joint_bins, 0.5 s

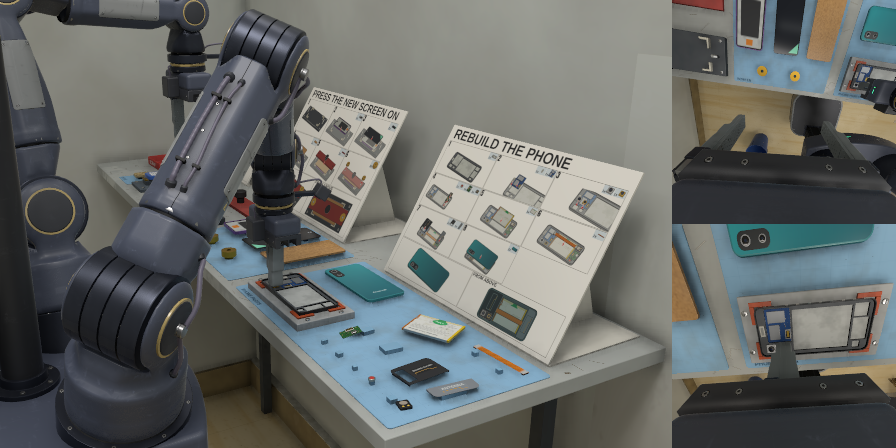R joints -37 52 9 89 -26 57 64, 399 106 32, 0 0 -100, -6 -100 0, 0. L joints -5 -3 -12 96 -21 85 -5, 355 346 240, 0 0 -100, 0 -100 0, 110. Torso joints 508. Base. Camera -146 -949 515, 51 80 -31, 85 -53 0

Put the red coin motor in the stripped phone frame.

148 90 125 168 128 121 110 46 128 128 128 128 128 128 128 255 128 128 128 128
